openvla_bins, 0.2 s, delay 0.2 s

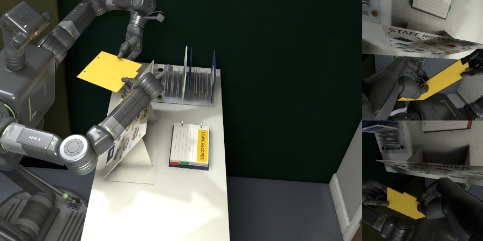R -198 -137 1674, -67 -46 58, 20 64 74, 0, tips 15 40 124, 24 52 125, 6 53 125, -10 42 56, -22 42 51. L -222 -234 1764, -60 67 -44, -23 -67 -71, 4, tips 15 -38 125, 24 -57 125, 6 -57 125, -11 -43 56, -22 -41 51. Base. Camera 1383, 9 -73 -68

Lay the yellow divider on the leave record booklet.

128 128 128 128 128 128 0 128 128 128 128 128 128 128 128 128 128 128 128 128 128 128 128 128 128 128 128 128 26 128 128 128 128 127 128 128 128 128 128 129 132 128 129 132 128 128 128
